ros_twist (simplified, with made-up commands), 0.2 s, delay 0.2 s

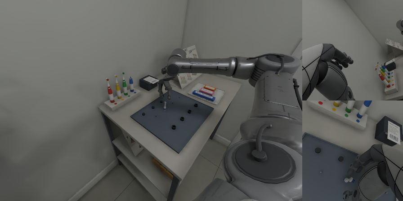R 583 -437 134, -36 3 -93, 93 3 -36, 43, tips 14 25 134, 26 74 135, 7 95 135, -11 44 71. L 561 225 369, 42 -51 -75, -44 61 -66, 104, tips 9 10 133, 25 -112 135, 6 -113 135, -11 -113 131. Base. Head -32 37. Camera 129 -47 554, 67 -42 -61, -53 -85 0

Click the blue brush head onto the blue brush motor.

right_twist: {linear: {x: 0.024, y: -0.021, z: -0.032}, angular: {x: 0.31, y: -0.38, z: 0.52}}
right_gripper: {position: 0.033}
right_thumb: {thumb_x: 0.000, thumb_y: 0.000, thumb_z: 0.000}
right_index: {index_x: 0.000, index_y: 0.000, index_z: 0.000}
right_middle: {middle_x: 0.000, middle_y: -0.035, middle_z: 0.000}
right_ring: {ring_x: 0.000, ring_y: 0.000, ring_z: 0.000}
left_twist: {linear: {x: 0.000, y: 0.000, z: 0.000}, angular: {x: 0.00, y: 0.00, z: 0.00}}
left_gripper: {position: 0.104}
left_thumb: {thumb_x: 0.000, thumb_y: 0.000, thumb_z: 0.000}
left_index: {index_x: 0.000, index_y: 0.000, index_z: 0.000}
left_middle: {middle_x: 0.000, middle_y: 0.000, middle_z: 0.000}
left_ring: {ring_x: 0.000, ring_y: 0.000, ring_z: 0.000}
cmd_vel: {linear: {x: 0.000, y: 0.000}, angular: {z: 0.00}}
head: {pan: 0.00, tilt: 0.00}
